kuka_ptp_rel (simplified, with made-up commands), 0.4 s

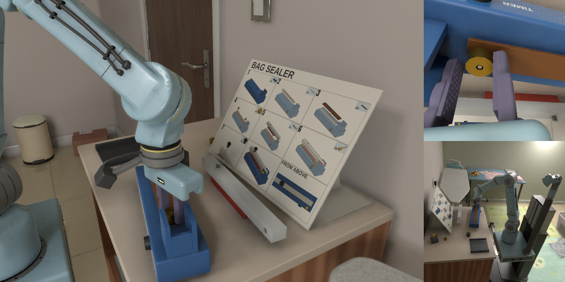R joints 37 11 -3 120 -14 57 -71, 354 -247 78, -1 0 -100, -25 97 1, 32. Torso joints 414. Base. Camera 211 -688 398, 43 81 -40, 88 -48 -2

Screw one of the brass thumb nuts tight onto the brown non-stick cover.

PTP_REL {A1 6.07, A2 -0.09, A3 5.31, A4 0.20, A5 -1.59, A6 0.08, A7 -42.10}
